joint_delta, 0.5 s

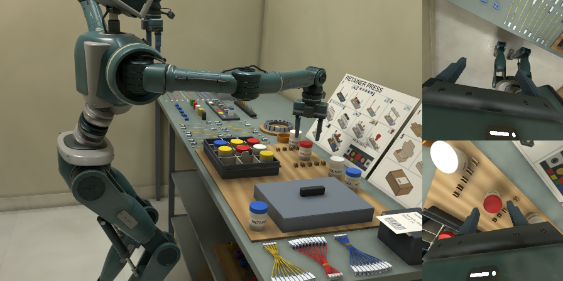R joints 88 30 -88 46 -92 90 -28, 622 -307 96, 0 0 -100, 69 -73 0, 61. L joints 13 128 26 131 -36 90 -134, 240 258 324, 0 0 -100, 0 -100 0, 110. Torso joints 342. Base. Camera -271 -1431 566, 40 85 -34, 91 -41 4

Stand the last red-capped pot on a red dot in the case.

R474497497494495473498480 B500500500
